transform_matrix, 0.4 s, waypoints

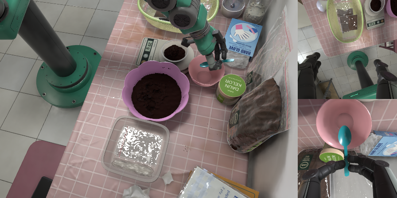R 930 -397 118, 55 -13 -83, 22 97 -1, 4, tips 0 -13 130, 12 8 130, -12 8 131. L 630 -21 364, 0 0 -100, -49 -87 0, 126, tips 0 75 145, 12 -74 147, -12 -74 147. Camera 767 -815 747, -10 40 -91, 99 6 -8
right matrix: -0.806 0.224 0.547 0.930 0.180 0.975 -0.134 -0.397 -0.563 -0.009 -0.826 0.118; gripper: 0.004; thumb: 0.000 -0.013 0.130; index: 0.012 0.008 0.130; middle: -0.012 0.008 0.131
left matrix: 0.870 -0.493 0.000 0.630 -0.493 -0.870 0.000 -0.021 0.000 0.000 -1.000 0.364; gripper: 0.126; thumb: 0.000 0.075 0.145; index: 0.012 -0.074 0.147; middle: -0.012 -0.074 0.147

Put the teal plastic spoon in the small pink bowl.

right matrix: -0.834 0.223 0.505 0.925 0.184 0.975 -0.127 -0.396 -0.520 -0.013 -0.854 0.071; gripper: 0.000; thumb: 0.000 -0.010 0.128; index: 0.012 0.006 0.129; middle: -0.012 0.006 0.130
